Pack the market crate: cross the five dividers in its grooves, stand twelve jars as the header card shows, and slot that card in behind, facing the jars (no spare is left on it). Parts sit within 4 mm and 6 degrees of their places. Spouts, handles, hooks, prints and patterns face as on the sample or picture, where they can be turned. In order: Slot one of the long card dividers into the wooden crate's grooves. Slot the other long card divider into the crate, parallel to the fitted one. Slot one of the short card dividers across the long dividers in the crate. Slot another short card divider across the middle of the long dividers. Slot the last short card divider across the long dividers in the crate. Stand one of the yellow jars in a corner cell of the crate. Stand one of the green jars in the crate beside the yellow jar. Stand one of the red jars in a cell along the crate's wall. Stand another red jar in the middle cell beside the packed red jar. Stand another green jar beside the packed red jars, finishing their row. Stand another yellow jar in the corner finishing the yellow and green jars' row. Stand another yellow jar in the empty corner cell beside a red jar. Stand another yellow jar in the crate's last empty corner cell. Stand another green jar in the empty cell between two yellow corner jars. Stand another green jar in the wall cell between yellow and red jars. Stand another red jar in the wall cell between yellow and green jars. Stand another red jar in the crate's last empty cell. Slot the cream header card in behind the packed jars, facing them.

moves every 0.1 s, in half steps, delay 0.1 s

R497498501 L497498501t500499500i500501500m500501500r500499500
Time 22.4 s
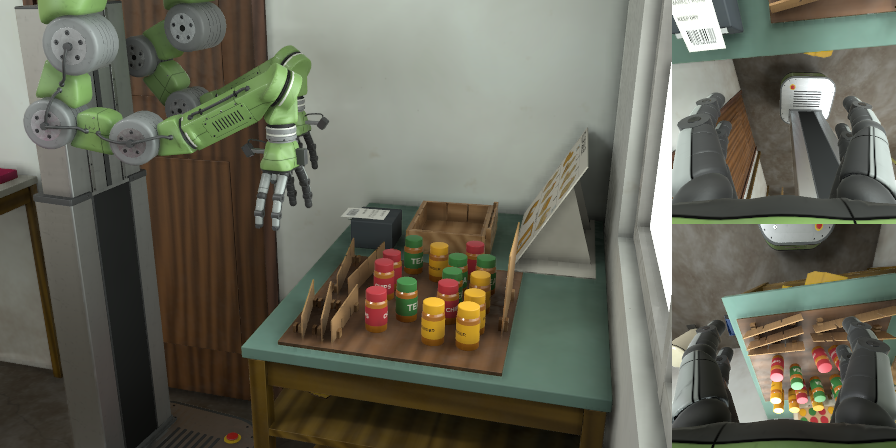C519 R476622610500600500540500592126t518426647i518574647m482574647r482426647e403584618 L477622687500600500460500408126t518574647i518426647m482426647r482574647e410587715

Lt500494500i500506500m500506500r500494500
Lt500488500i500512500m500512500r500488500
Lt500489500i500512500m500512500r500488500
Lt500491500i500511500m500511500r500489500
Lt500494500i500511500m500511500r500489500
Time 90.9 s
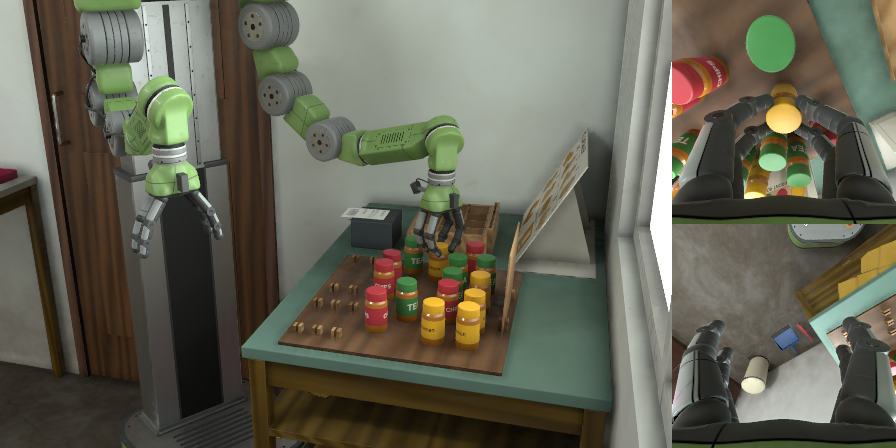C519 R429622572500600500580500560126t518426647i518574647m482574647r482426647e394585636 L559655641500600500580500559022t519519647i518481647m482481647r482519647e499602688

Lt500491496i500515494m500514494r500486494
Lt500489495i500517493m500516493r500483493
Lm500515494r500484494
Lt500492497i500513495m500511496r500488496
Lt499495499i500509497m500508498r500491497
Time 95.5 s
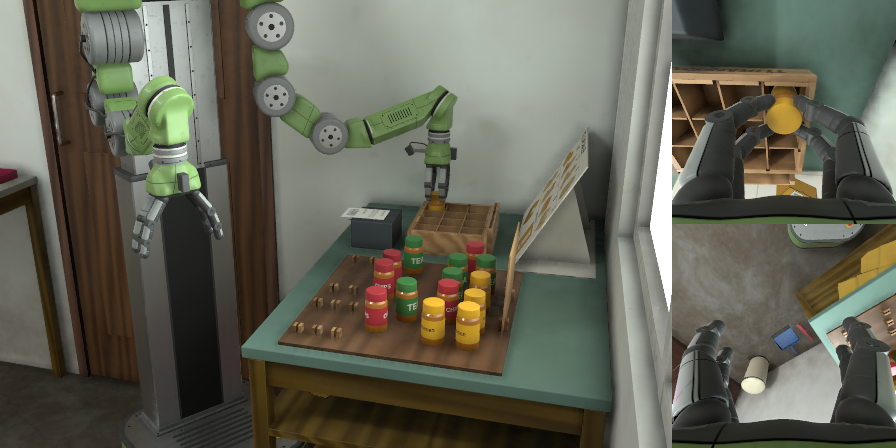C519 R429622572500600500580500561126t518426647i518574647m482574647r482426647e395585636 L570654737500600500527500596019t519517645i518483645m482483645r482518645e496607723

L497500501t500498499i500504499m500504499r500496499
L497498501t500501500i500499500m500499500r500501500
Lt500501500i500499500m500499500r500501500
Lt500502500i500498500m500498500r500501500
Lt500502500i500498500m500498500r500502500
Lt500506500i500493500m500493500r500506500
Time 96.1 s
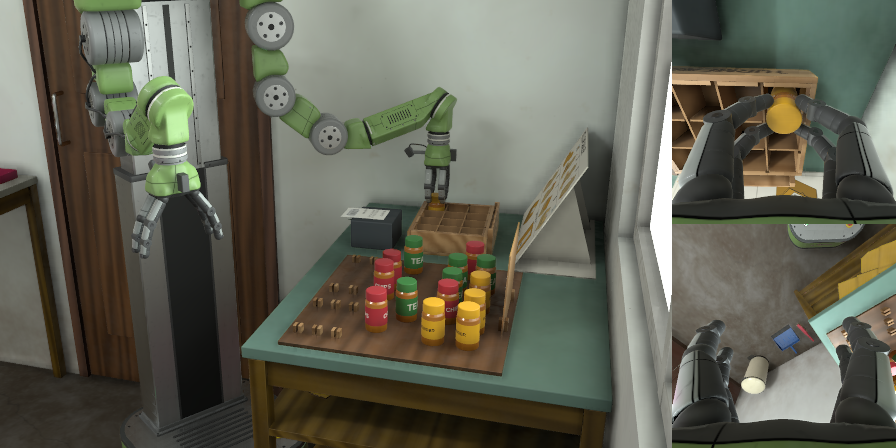C519 R429622572500600500580500561126t518426647i518574647m482574647r482426647e395585636 L570655737500600500527500596023t519520645i518481646m482481646r482520646e496607723

Lt499508501i500492501m500491501r500508501
Lt499506501m500493501r500507501
L497494501
L497482501r500501500
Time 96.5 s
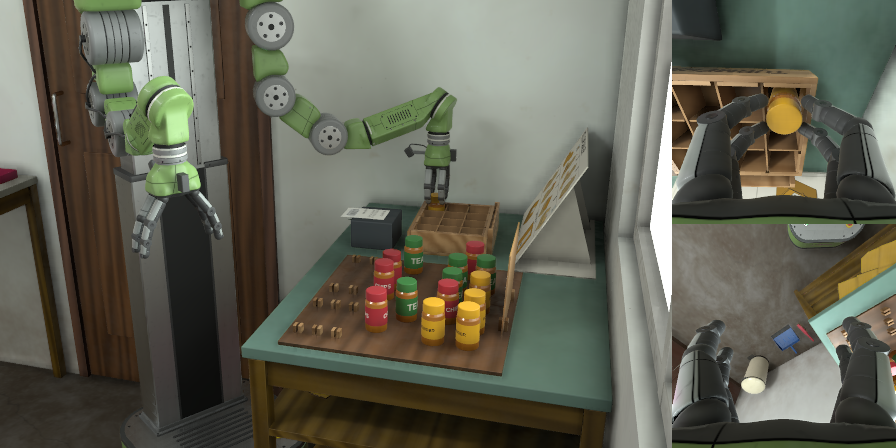C519 R429622572500600500580500560126t518426647i518574647m482574647r482426647e395585636 L570655737500600500527500596037t518527646i518473646m482473646r482526646e496607723

L497468501
L496456495
L494452484
L484464456
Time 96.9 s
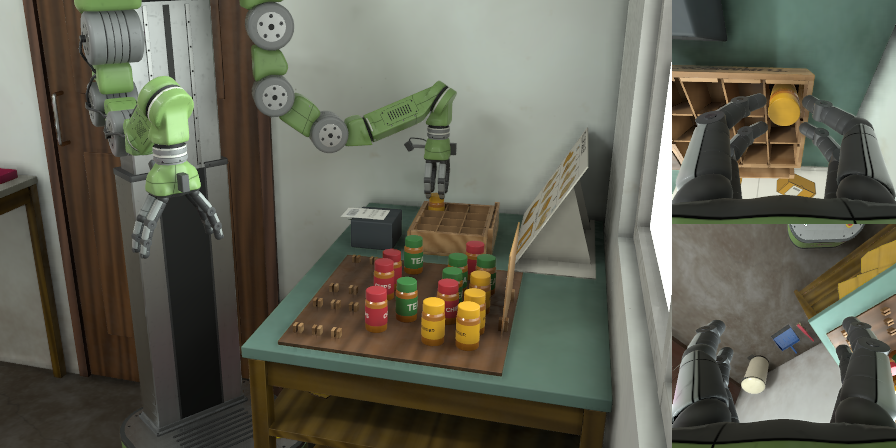C519 R429622572500600500580500561126t518426647i518574647m482574647r482426647e395585636 L570650736500600500527500596039t518528646i518472647m482472646r482527646e496605723

L476480428
L468492404
L466496393
L465498390
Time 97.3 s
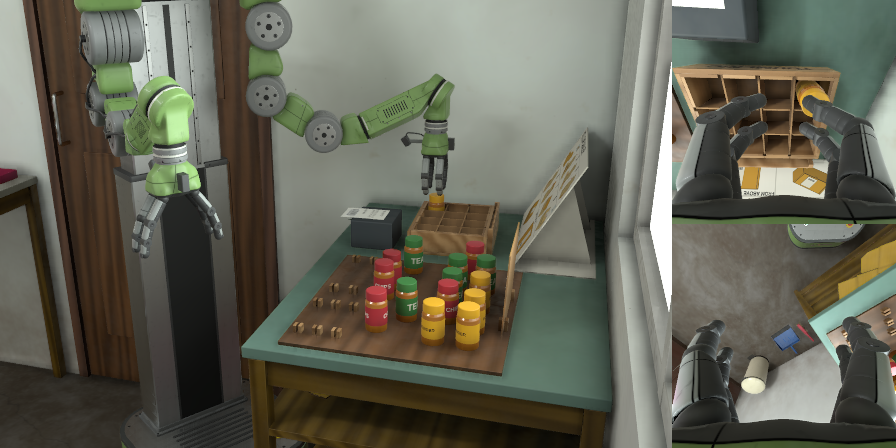C519 R429622572500600500580500560126t518426647i518574647m482574647r482426647e395585636 L566645723500600501527499596039t518528646i518472647m482472646r482527646e492605719

Re500502500 L464500392e476498472
L465500390e480496472
L465500390
L464500392
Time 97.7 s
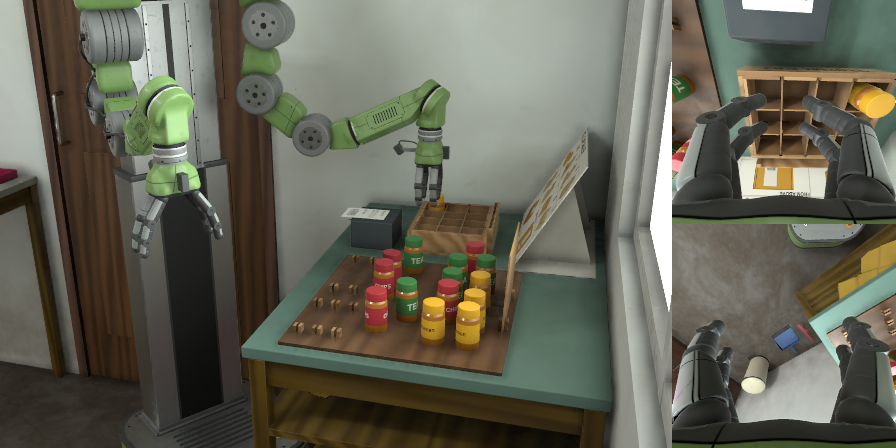C519 R429622572500600500580500560126t518426647i518574647m482574647r482426647e395585636 L559645697500600501527499596039t518528646i518472647m482472646r482527646e486605711

L465498390
L465498390
L467498391
L467498394
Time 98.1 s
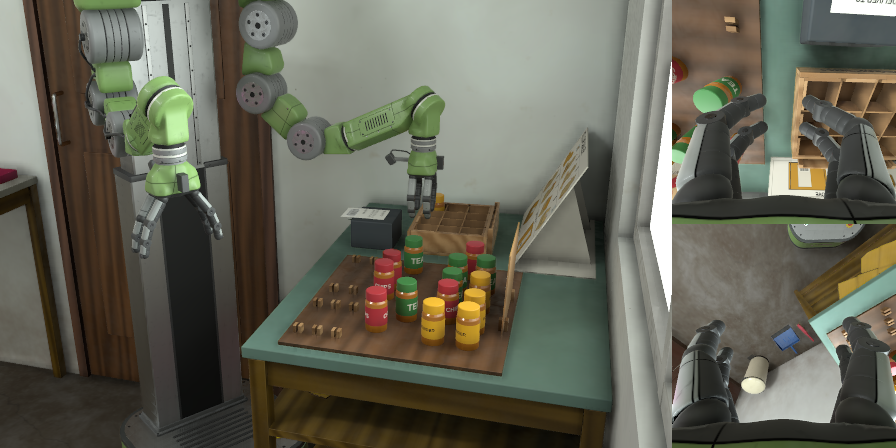C519 R429622572500600500580500560126t518426647i518574647m482574647r482426647e395585636 L553645677500600501527499596039t518528646i518472647m482472646r482527646e486606706

L469498402
L475498426
L483498453
L493498478
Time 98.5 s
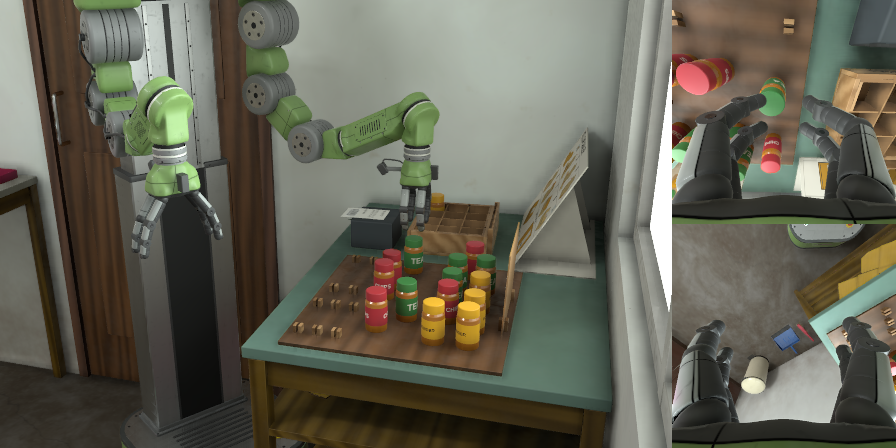C519 R429622572500600500580500560126t518426647i518574647m482574647r482426647e395585636 L547645656500600501527499596039t518528646i518472647m482472646r482527646e487606699

hold
hold
hold
hold
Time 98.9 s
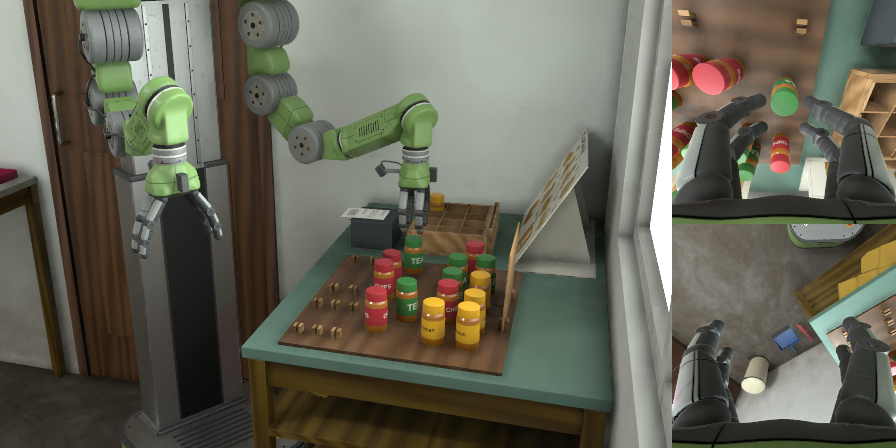C519 R429622572500600500580500561126t518426647i518574647m482574647r482426647e394585636 L546645653500600500527500596039t518528646i518472647m482472646r482527646e488606698

hold
L499500502
hold
hold
hold
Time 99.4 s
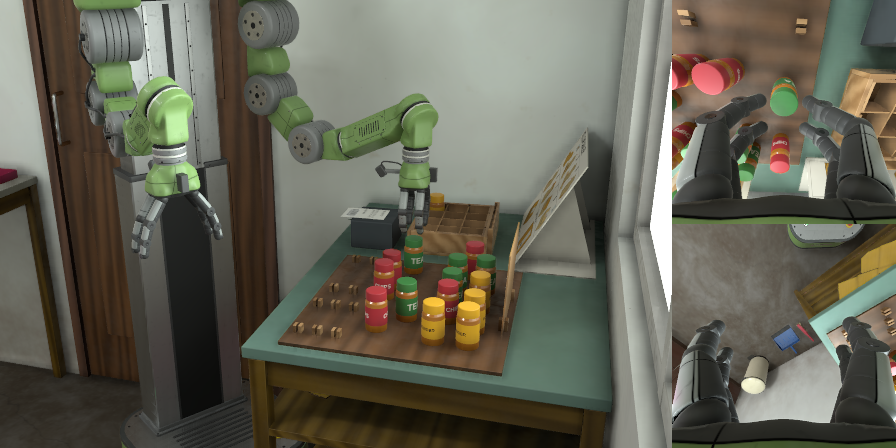C519 R429622572500600500580500560126t518426647i518574647m482574647r482426647e395585636 L546645653500600500527500596039t518528646i518472647m482472646r482527646e488606698

L499512502
L499526502
L499538502
L499540502t500498500i500503500m500503500r500498500
L499534502t500492500i500508500m500508500r500492500
